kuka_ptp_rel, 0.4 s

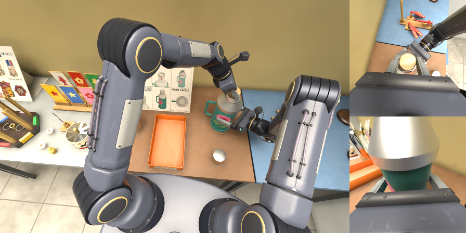R joints 2 68 -31 97 102 79 16, 540 -126 105, 45 85 -27, 88 -47 0, 103. L joints -32 49 -10 81 30 39 106, 540 -126 264, 14 -59 -79, -97 -23 0, 45. Torso joints 578. Base. Head 13 58. Camera 41 14 797, 51 12 -85, 22 -97 0

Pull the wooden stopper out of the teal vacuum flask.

R: GRIP(93.5)
L: PTP_REL {A1 -2.49, A2 -4.41, A3 -1.50, A4 -0.50, A5 -1.79, A6 5.16, A7 2.77}
L: GRIP(35.4)
